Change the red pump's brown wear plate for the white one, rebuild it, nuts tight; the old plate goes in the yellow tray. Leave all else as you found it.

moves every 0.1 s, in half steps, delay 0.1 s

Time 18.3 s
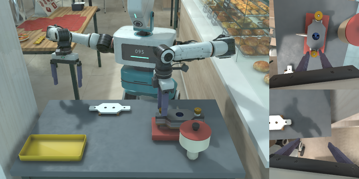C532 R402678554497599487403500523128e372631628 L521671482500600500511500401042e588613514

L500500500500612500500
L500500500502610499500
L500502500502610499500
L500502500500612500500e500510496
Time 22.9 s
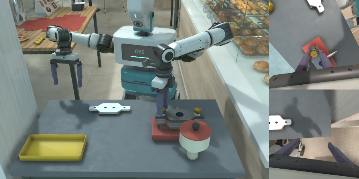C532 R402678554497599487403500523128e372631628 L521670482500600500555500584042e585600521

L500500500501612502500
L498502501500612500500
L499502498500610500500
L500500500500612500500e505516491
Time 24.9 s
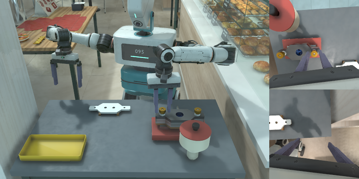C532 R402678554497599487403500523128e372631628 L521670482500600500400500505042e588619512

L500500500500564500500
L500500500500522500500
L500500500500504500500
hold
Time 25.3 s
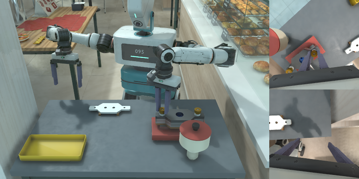C532 R402678554497599487403500523128e372631628 L521670482500600500414500552027e588621511

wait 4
L500502500
hold
hold
L500502500500454500500
L500502500500406500500
L500502500500390500500e500484506
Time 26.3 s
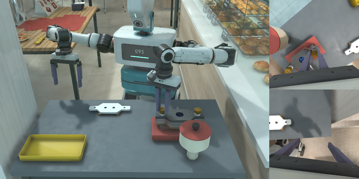C532 R402678554497599487403500523128e372631628 L521670482500600500409500540027e588620511

L500502500500390500500
L500502500500388500500
L500502500500388500500
L500502500502388499500e499482507
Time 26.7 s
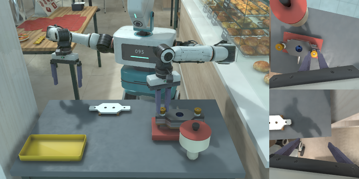C532 R402678554497599487403500523128e372631628 L521670482500600500409500460027e589618512

L500502500502388499500
L500502500500388500500
L502502499500390500500
L500502500500390500500e499482507
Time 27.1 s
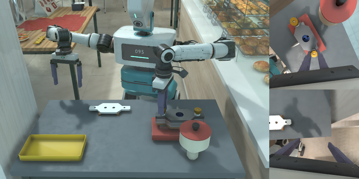C532 R402678554497599487403500523128e372631628 L521670482500600500479500402027e588614514

L500502500500388500500
L500502500500388500500
L501502502500388500500
L501502502500388500500e497480510
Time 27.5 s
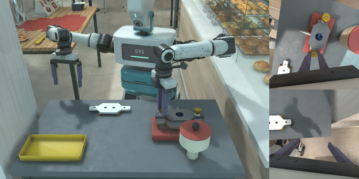C532 R402678554497599487403500523128e372631628 L521670482500600500550500413027e588611515

L501502502500390500500
L501502502500390500500
L501502502500388500500
L501502502500388500500e494478511
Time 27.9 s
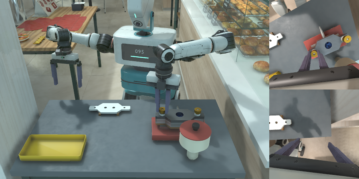C532 R402678554497599487403500523128e372631628 L521670482500600500598500478027e588607517

L501502502500390500500
L501502502500390500500
L501502502500388500515
L500502500500388500500e491476515
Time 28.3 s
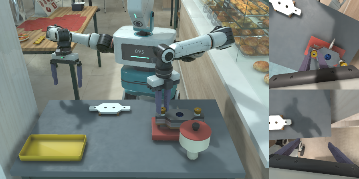C532 R402678554497599487403500523128e372631628 L521670482500600500575500566027e586602520

L500502500500404500500
L500502500500482500500
L500502500500564500500
L500500500500604500500
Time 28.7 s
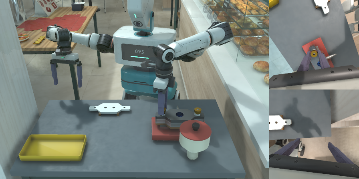C532 R402678554497599487403500523128e372631628 L521670482500600500539500592042e585600521

L500498500500612500500
L500500500500612500500e507516491
L500500500500610500500
L500500500500610500500
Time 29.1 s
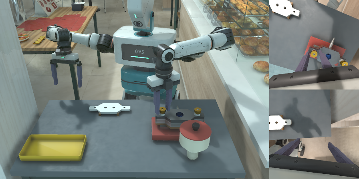C532 R402678554497599487403500523128e372631628 L522670482500600500597500526042e587605518

L500500500500612500500
L500500500500612500500e503516492
L500500500500612500500
L500500500501612502500
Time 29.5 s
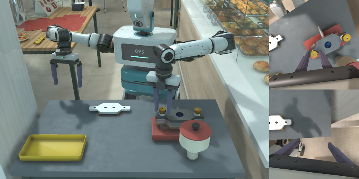C532 R402678554497599487403500523128e372631628 L522670482500600500584499445042e588609516

L500502500502610499500
L500500500500610500500e500512494
L498500501500612500500
L500500500500612500500
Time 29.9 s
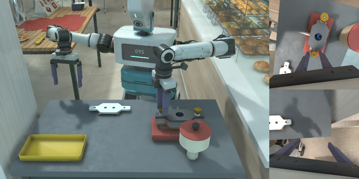C532 R402678554497599487403500523128e372631628 L521670482500600500526500403042e588612515

L500500500500612500500
L500500500500610500500e500512496
L500500500500610500500
L500500500500612500500
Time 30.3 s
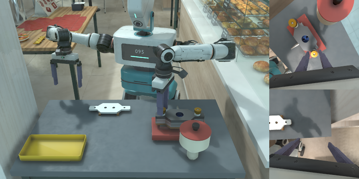C532 R402678554497599487403500523128e372631628 L521670482500600500446500416042e589616513

L500500500502612499500
L500500500502612499500e498508496
L500502500500610500474
L500500500498610501500
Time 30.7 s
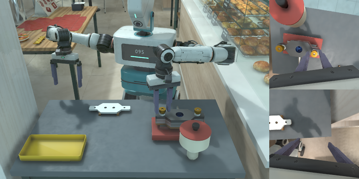C532 R402678554497599487403500523128e372631628 L521670482500600500400500495042e588619512

L500500500500604500500
L500500500500566500500
hold
hold
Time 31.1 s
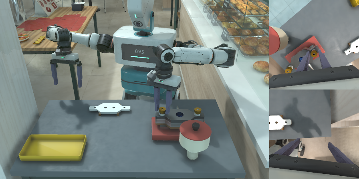C532 R402678554497599487403500523128e372631628 L521670482500600500414500551029e588621511

L500500500500500500500
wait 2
L500500500500454500500e500488504
L500500500500408500500
L500500500500390500500
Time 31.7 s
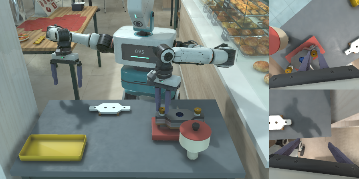C532 R402678554497599487403500523128e372631628 L521670482500600500409500541028e588620511

L500500500500388500500
L500500500500388500500e500484504
L500500500500388500500
L500500500500388500500
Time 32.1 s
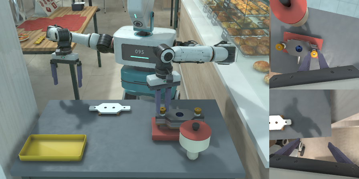C532 R402678554497599487403500523128e372631628 L521670482500600500408500460028e588618512

L502500499500390500500e499484507
L502500499500390500500
L502500499500388500500
L500500500500388500500
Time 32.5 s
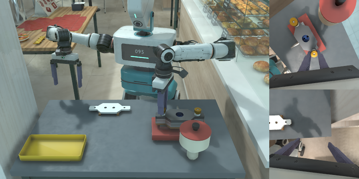C532 R402678554497599487403500523128e372631628 L521670482500600500478500402028e588614514

L500500500500388500500e497480508
L501500502500388500500
L503500501500388500500
L501500502502390499500
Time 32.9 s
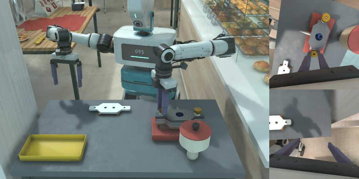C532 R402678554497599487403500523128e372631628 L521670482500600500549500413028e588611515

L501500502502390499500e495480509
L501500502500388500500
L501500502500388500500
L501500502502390499500
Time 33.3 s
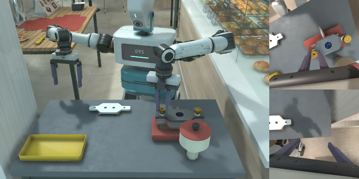C532 R402678554497599487403500523128e372631628 L521670482500600500599500489028e588606517

L500500500500390500500e492476512
L502500499500388500500
L502500499502388499515
L502500499500388500500
